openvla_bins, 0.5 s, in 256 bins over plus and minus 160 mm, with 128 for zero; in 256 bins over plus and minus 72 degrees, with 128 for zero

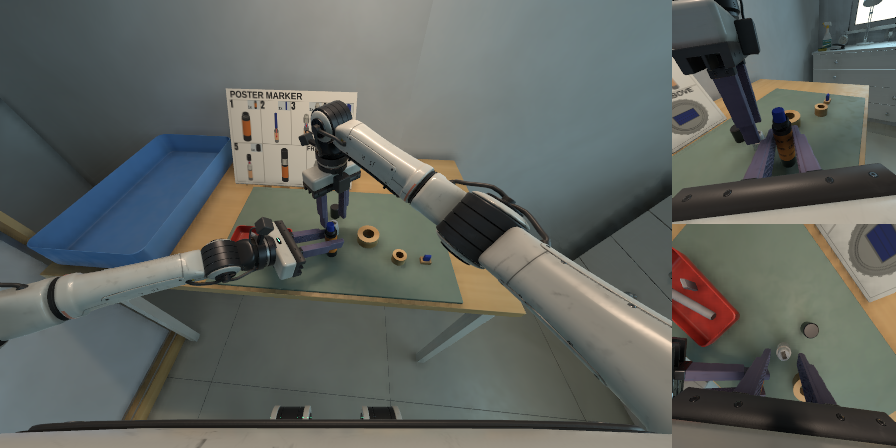R -7 -17 606, 0 66 75, 81 -44 38, 49. L -5 36 567, 80 -12 59, 51 64 -57, 29. Base. Head 0 49. Camera 1278, 0 -66 -75

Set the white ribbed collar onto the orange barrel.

128 148 151 128 127 129 92 128 128 128 128 128 128 0 128 128 128 128 128
